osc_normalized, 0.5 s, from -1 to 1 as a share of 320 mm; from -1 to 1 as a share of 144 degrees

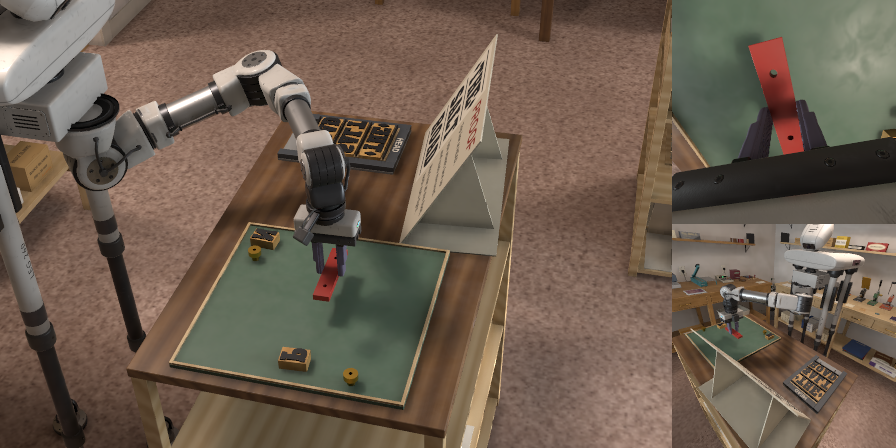R 739 -83 75, 1 -1 -100, -100 -3 -1, 29. Base. Camera 1180 -1363 1226, -25 75 -61, 96 28 -5

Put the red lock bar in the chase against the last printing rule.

[-0.197, 0.458, 0.000, 0.000, 0.001, -0.004, 0.64, 0.000, 0.000, 0.000]
